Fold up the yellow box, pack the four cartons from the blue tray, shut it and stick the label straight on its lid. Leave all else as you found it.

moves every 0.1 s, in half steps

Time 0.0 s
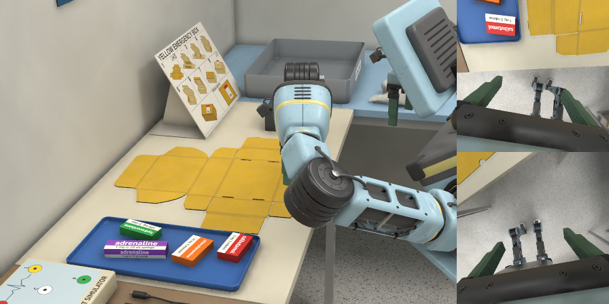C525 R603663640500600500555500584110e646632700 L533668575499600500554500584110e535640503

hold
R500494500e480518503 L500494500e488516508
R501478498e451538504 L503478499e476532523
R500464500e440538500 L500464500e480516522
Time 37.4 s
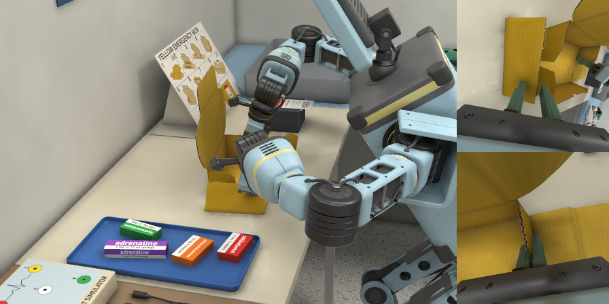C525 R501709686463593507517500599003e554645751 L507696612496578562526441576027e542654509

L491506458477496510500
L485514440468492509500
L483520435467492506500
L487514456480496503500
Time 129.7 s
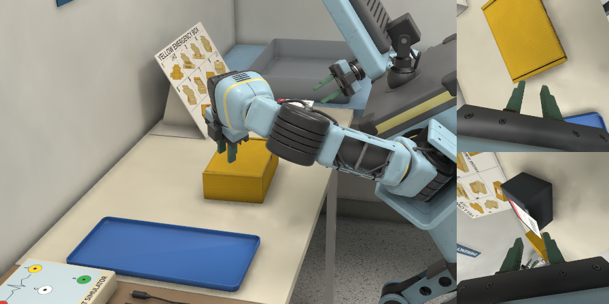C525 R563688744416541464548586484038e682679742 L492676616496593537559532426030e527622527

R496514500e497494503
Re499494502 L501500498499500502500
hold
L500500500500500500500
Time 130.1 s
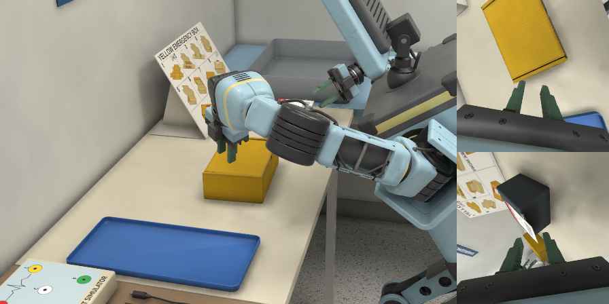C525 R562690744416541464548586486038e682678743 L492676616495593536559532426030e527622526

R496500499
R483508493
R468514487
R466512489
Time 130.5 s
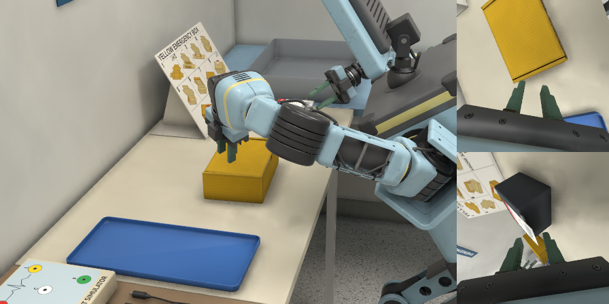C525 R559691742416541463548586486038e679676745 L492676616495593536559532426030e527622526

R473506493
R486496497
R499490497500500500462
R505488498
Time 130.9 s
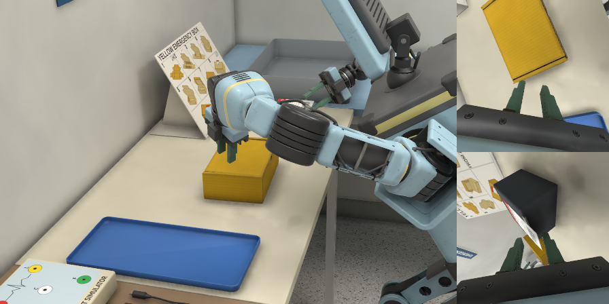C525 R555691741416541463548586486029e677675747 L492676616496593536559532426030e527622526

R504488500
R500492500
hold
hold
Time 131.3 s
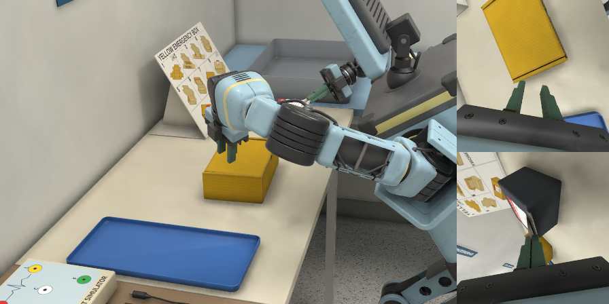C525 R556689741416540464548587486000e677674747 L492676616496593536559532426030e527622526

hold
R500474500
R497444501e488496508
R497422501
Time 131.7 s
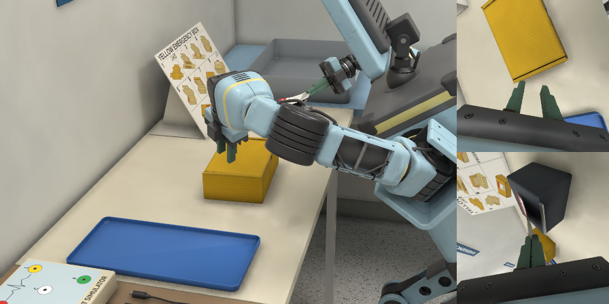C525 R555681741416541463548587486000e676674748 L492676616496593536559532426030e527622526

R495416496500500500500
R480430468
R462452440
R448474415500498500500e451470530
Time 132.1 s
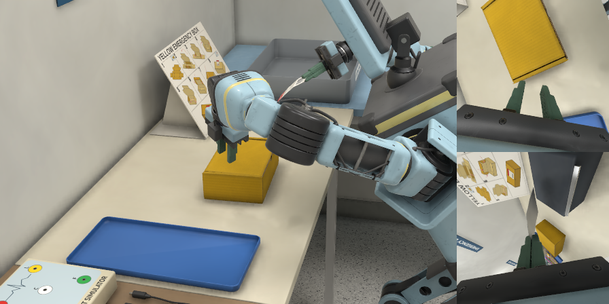C525 R549667732416541464548586486000e670669752 L492676616496593536559532426030e527622527

R444492402e438470531
R443498400
R443500400
R442498397498498499500 L500500500
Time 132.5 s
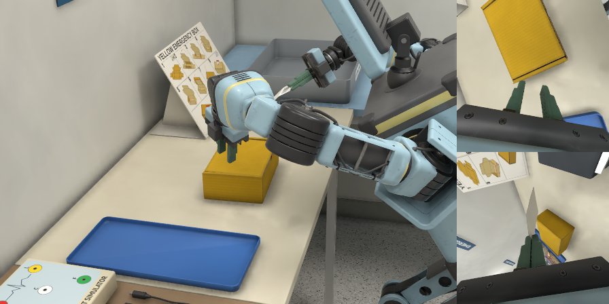C525 R537667711417541463548587487000e655661759 L492676616495593536559532426030e527622527

R442498397
R443500400
R443500400500500500500e374456504
R442500402e371458494
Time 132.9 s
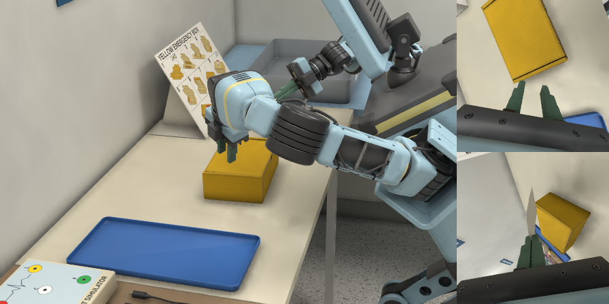C525 R525667691417541462549586487000e629652762 L492676616495593536559532426030e527622527

R442502402500500500500e367468482
R442508402e367480471
R440510401499498502500e369486456
R440510401e372492443
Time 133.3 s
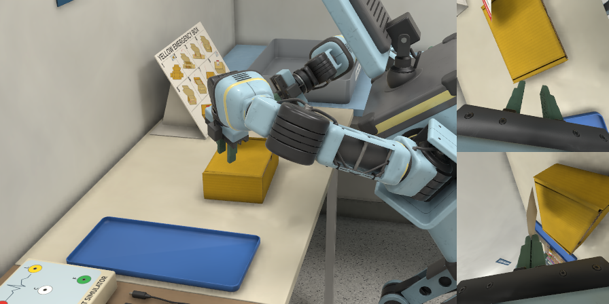C525 R512668669418541461549586488000e600646755 L492676616495593536559532426030e527622527

R447512406e386498440
R469508442
R490502481
hold
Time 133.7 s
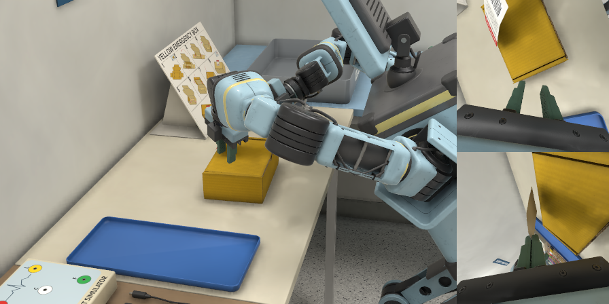C525 R505670656417541461548587488000e584646747 L492676616496593536559532426030e527622526

hold
hold
hold
R508514497501500498500 L503506540489502500500e477510547
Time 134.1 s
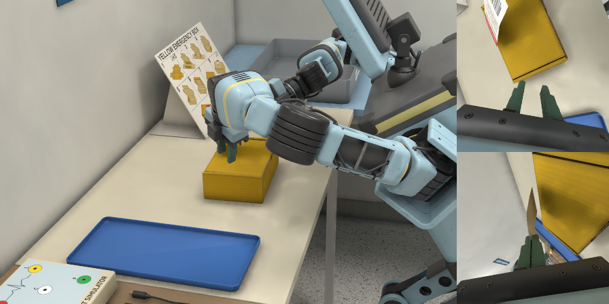C525 R505670656417541461548587488000e584646747 L492676616495593536559531425030e527622526

R518530492 L507512580479506498500e457518597
R524542494 L508516600475508497500e463504625
R524544494 L508512598475506499500e480492632
R524546494 L510510594475506499500e493494637
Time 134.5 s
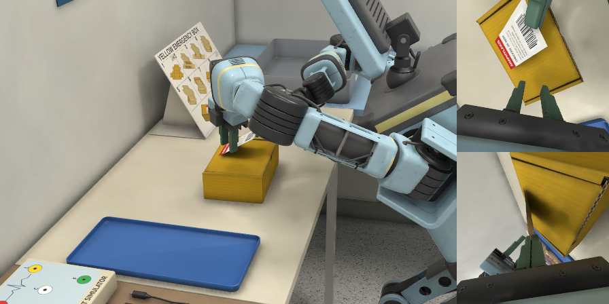C525 R510679654418541461549586488000e584651747 L493678637498598518555516418030e520623551

R521542496 L510512594477506499500
R514538497 L508518589477506497500
R510530497 L508524578479506498500
R507524499 L508540550487504499500
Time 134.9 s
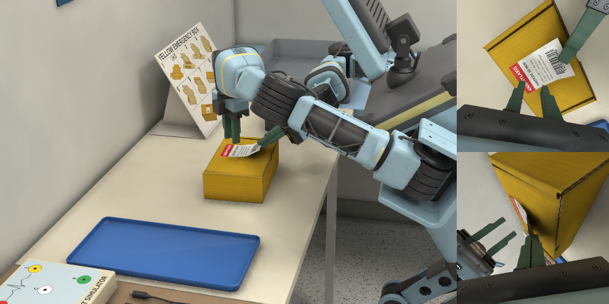C525 R513686654418541461549586488000e583658748 L495682653501600503552502415030e522626580

R505518498 L506554522
L502552505499500502500
R501502498500500500512 L502538501
R502498501 L502522501500500500500
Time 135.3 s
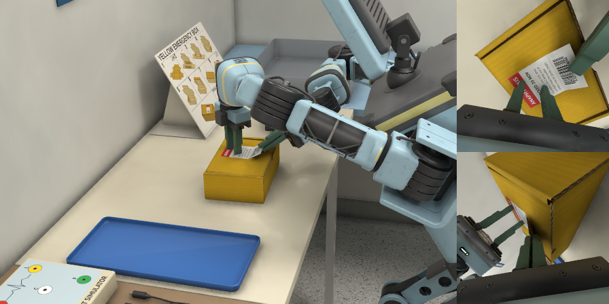C525 R514688653418541461549587488002e584660748 L496691656500600500551501414029e521630584

R506496502499500497500
R519490507496500488500
R530482516496500479500e528452517 L501510498
R539480531493500469500 L503498499
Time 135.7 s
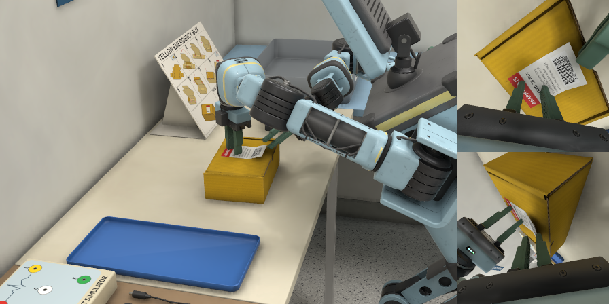C525 R518685656422549460558580486012e586655750 L496691656499600501551501414030e521630584

R545478548493500463504 L508484497
R546474563493500465500 L529472492
R541468575493500469511 L548470487
R531462585494500476500 L560488485
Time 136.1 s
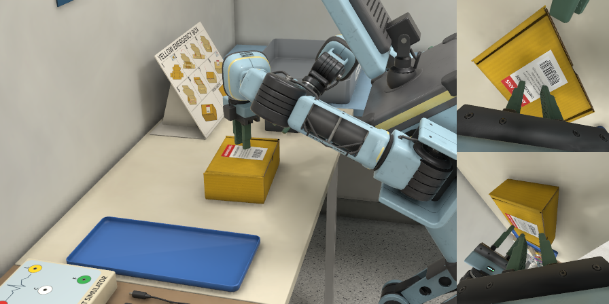C525 R527680668435563458574565482023e604646757 L502687655500600500551500414030e522626581

R520460590496498483507 L560510485
R515462592496498488500 L539530490
R515464586497500490500e567504510 L517538496
R509476553499500493500 L504526500e499504502
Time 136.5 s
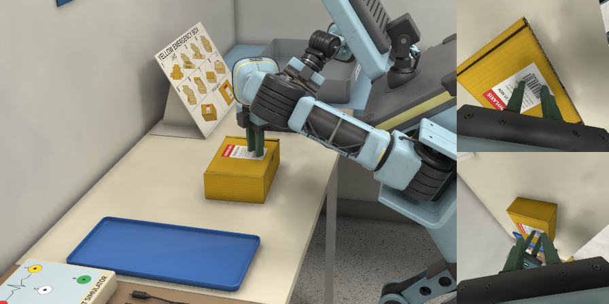C525 R531671689441568455580556480030e622647761 L510692653500600501551501414029e522625578

R504492517 L501502498
L500462496
L498418488
L492410456504504501500
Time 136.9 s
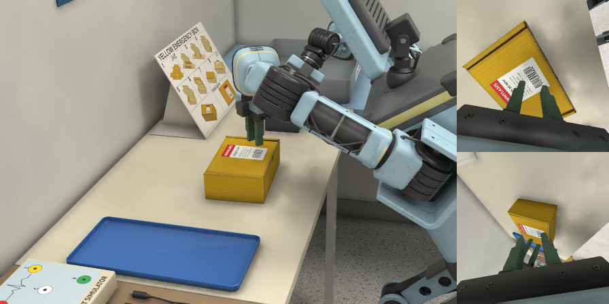C525 R531671690442568455581555480030e623647761 L510683652500600501551500414030e523621576

L486436421507508503500e494482407
L480460399509512504500e485506380
L476476392509512504500e489516375
L477480390509512504500e493532377
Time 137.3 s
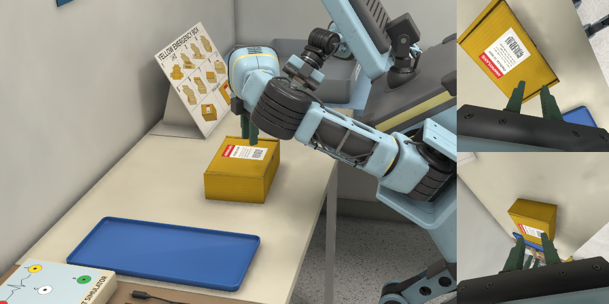C525 R531670690442568455581555480030e623647761 L506673629497600508544509410030e522620553

L480480389509512504500
L478480388509512504500
L481480398509512504500
L488488437506508502500
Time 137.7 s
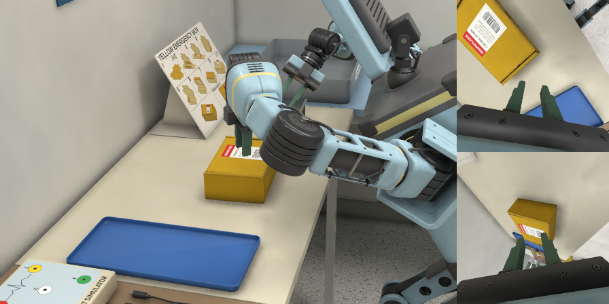C525 R531670690442568455581555480030e623647761 L502668606495599516536517408030e525627527

hold
L499500502
R499500502
hold
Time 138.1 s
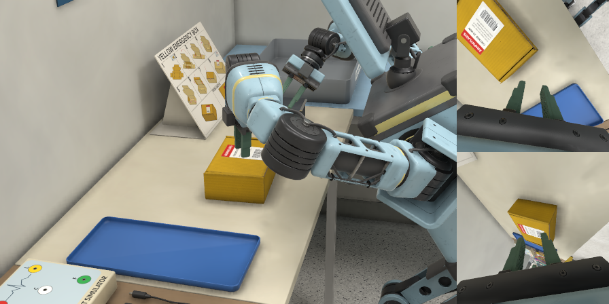C525 R531670690442568455581555480030e623647761 L502668606495599516535516408030e526627525

hold
hold
hold
hold
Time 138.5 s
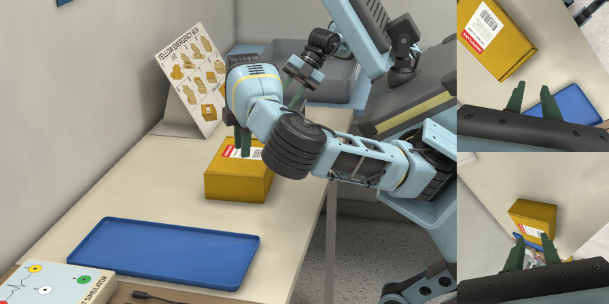C525 R531670690442568455581555480030e623647761 L502668606496599516535516408030e526627525

hold
hold
hold
hold
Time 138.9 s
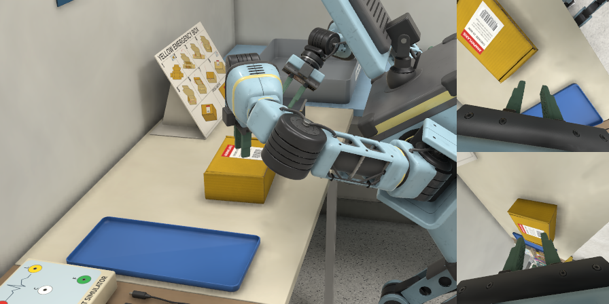C525 R531670690442568455581555480030e623647761 L502668606495599516535516408030e526627525

hold
hold
hold
hold
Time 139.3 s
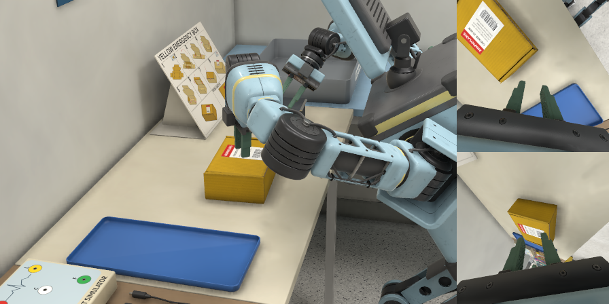C525 R531670690442568455581555480030e623647761 L502668606495599516535516408030e526627525

done
